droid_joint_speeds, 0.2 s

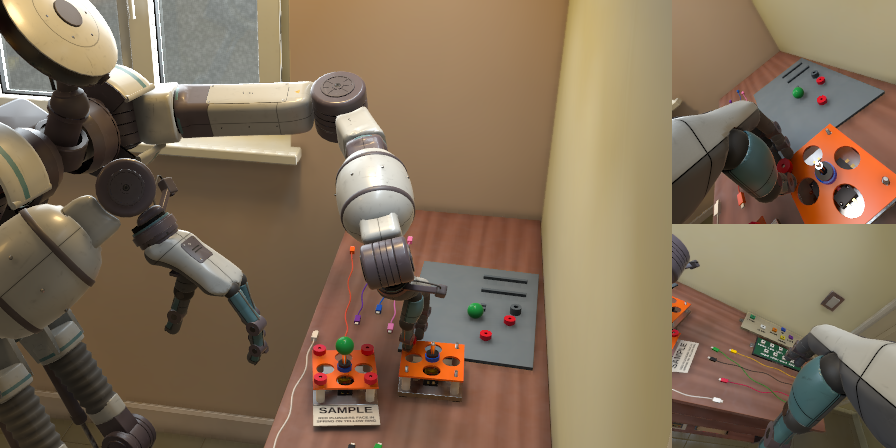R joints 83 65 -30 126 -113 98 -135, 618 -331 319, 0 0 -100, 100 0 0, 119, tips 21 -14 152, 30 130 154, 6 130 155. L joints 122 23 -112 86 83 -105 155, 768 139 72, 0 1 -100, 8 -100 -1, 22, tips 22 -36 153, 34 -77 154, 9 -78 155. Torso joints 466. Base. Camera 1216 -1279 1059, -35 82 -45, 92 40 1

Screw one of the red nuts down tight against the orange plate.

[0.00, 0.00, 0.00, 0.00, 0.00, 0.00, 0.00, 0.00, 0.000, 0.000, 0.000, 0.000, 0.000, 0.000, 0.000, 0.000, 0.000, 0.08, 0.13, -0.07, 0.36, -0.40, 0.24, -0.56, 0.83, 0.000, 0.000, 0.000, 0.000, 0.016, 0.000, 0.000, -0.021, 0.002, 0.000, 0.000, 0.000, 0.00]
